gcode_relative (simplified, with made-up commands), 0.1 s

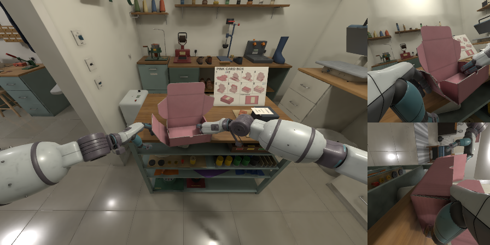R 799 -132 846, 79 10 -60, -12 99 0, 4, tips 18 46 152, 30 69 154, 6 71 151. L 660 169 887, 26 -47 -84, -90 19 -39, 51, tips 21 -22 153, 30 -93 155, 6 -94 155. Base. Head 0 40. Camera 229 1 1363, 77 0 -64, 0 -100 0

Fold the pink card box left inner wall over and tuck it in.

T1 G91 G1 X0.0 Y0.0 Z0.0 A0.0 B0.0 C0.0 S0.0
T2 G91 G1 X4.3 Y-2.8 Z3.1 A2.6 B-1.1 C-2.6 S51.7
